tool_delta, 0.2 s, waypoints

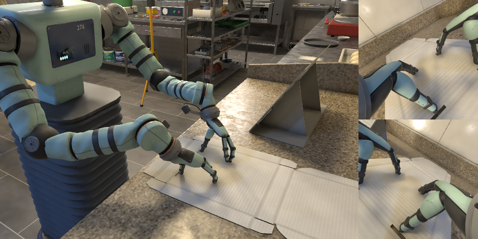R 45 501 641, 17 94 29, 93 -6 -35, 81, tips 13 -9 104, 18 89 104, 4 91 105. L 107 501 744, -18 94 -30, -76 6 65, 81, tips 14 10 104, 18 -89 104, 4 -91 105. Base. Camera 516, -1 45 89, 100 1 0

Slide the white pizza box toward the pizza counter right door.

R503479506499502499500t498500500i500500500m500499500 L502521505500500500500t497501499m500501500 B500500500
